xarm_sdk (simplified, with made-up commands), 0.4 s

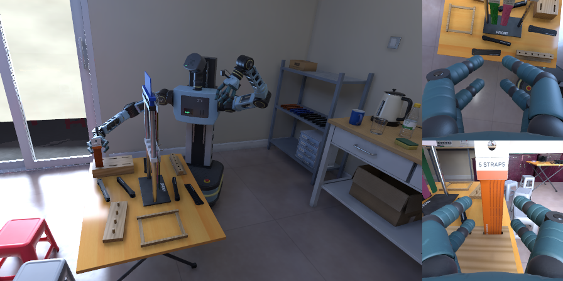R 530 -479 610, 86 51 -4, 51 -86 0, 53, tips 18 -34 131, 19 35 131, -19 34 131, -19 -34 132. L 488 223 972, 33 -44 -84, -80 -60 0, 22, tips 19 19 131, 19 -19 131, -19 -20 131, -19 19 130. Base. Camera 1745 381 1303, -90 -14 -40, -18 98 6
right.set_servo_cartesian([530.4, -479.5, 609.6, -179.5, -87.9, 30.3])
right.set_gripper_position(401)
right.move_thumb(18.2, -34.1, 131.2)
right.move_index(18.6, 34.8, 131.0)
right.move_middle(-18.6, 34.3, 131.0)
right.move_ring(-18.6, -34.1, 131.5)
left.set_servo_cartesian([488.0, 222.6, 972.2, 179.9, -33.2, -53.0])
left.set_gripper_position(171)
left.move_thumb(18.6, 19.4, 130.6)
left.move_index(18.6, -19.3, 130.7)
left.move_middle(-18.6, -19.6, 130.7)
left.move_ring(-18.6, 18.8, 130.5)
base.move(0.0, 0.0, 0.0)

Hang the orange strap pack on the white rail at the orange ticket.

right.set_servo_cartesian([552.5, -466.0, 609.3, -177.2, -87.9, 27.5])
right.set_gripper_position(402)
right.move_thumb(18.2, -34.2, 131.2)
right.move_index(18.6, 34.4, 131.7)
right.move_middle(-18.6, 34.9, 131.7)
right.move_ring(-18.6, -34.4, 131.5)
left.set_servo_cartesian([488.1, 222.8, 972.1, 179.8, -33.3, -53.0])
left.set_gripper_position(175)
left.move_thumb(18.7, 19.7, 130.4)
left.move_index(18.6, -20.1, 131.0)
left.move_middle(-18.6, -19.5, 130.8)
left.move_ring(-18.6, 18.8, 130.4)
base.move(0.0, -0.1, 0.0)
